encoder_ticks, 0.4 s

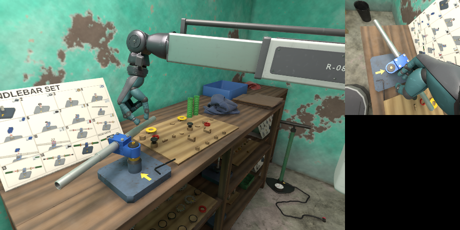R joints -36 94 214 11 -89 -18, 571 438 190, -38 -32 -87, 45 76 -47, 17, tips 15 29 121, 24 61 123, 6 62 122, -9 31 78, -18 32 69. Torso joints 687. Base. Camera 16 683 433, 78 -52 -36, -55 -84 2
1639,3117,214,2169,1039,1844,17,15,29,121,24,61,123,6,62,122,-9,31,78,-18,32,69,687,0,0,2048

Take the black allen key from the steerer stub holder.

1632,3113,196,2089,1039,2026,13,15,33,121,24,61,123,6,62,123,-9,31,78,-17,32,71,687,0,0,2048
